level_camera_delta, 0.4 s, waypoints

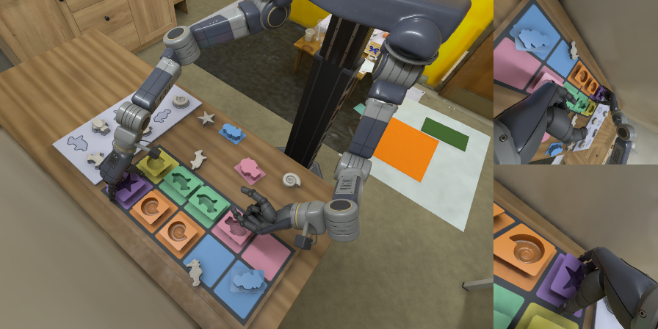R -327 751 383, -1 100 0, -62 0 -78, 68, tips 15 -10 123, 15 102 125, 6 43 67, -10 41 59, -22 41 53. L 21 595 269, -78 0 63, 31 -87 39, 35, tips 15 -13 124, 15 -81 126, 6 -43 74, -10 -41 66, -21 -40 59. Base. Camera 783, 5 84 53, 100 -6 0

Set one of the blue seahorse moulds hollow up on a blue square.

R499496500500500500501t500500501i500502499m500500506r500499505l500499505 L507500494500500500501t500500500i499500500m500500500r500500500l500500500 B500500500
